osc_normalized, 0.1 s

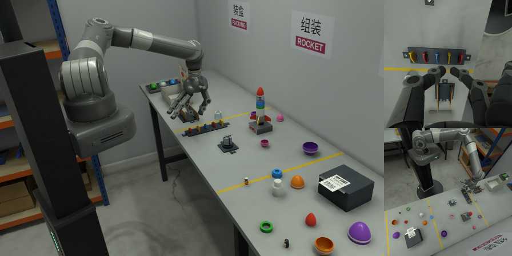R 602 204 103, -3 1 -100, -95 31 3, 9, tips 0 -17 176, 30 125 157, 0 15 178, -30 125 157. Camera -237 -929 742, 51 73 -46, 78 -61 -10

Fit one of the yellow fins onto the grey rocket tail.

[0.000, 0.000, 0.000, 0.000, 0.000, 0.000, 0.89, 0.000, 0.000, 0.000, 0.000, 0.000, 0.000, 0.000, 0.000, 0.000, 0.000, 0.000, 0.000]
